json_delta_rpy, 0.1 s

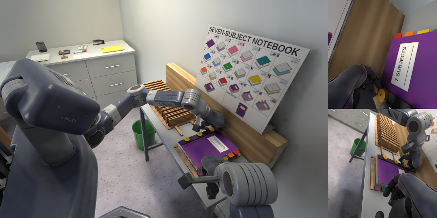R 368 -147 115, 0 0 -100, 46 89 0, 19, tips 17 24 106, 17 70 108, 6 44 74, -10 41 66, -21 39 60. L 597 74 47, 21 28 -94, -80 60 0, 18, tips 17 -24 106, 17 -70 108, 6 -43 74, -10 -40 66, -21 -39 60. Base. Camera 133 -320 594, 37 71 -60, 88 -47 -1

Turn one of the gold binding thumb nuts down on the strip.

{"left": {"grip": 0.11}}
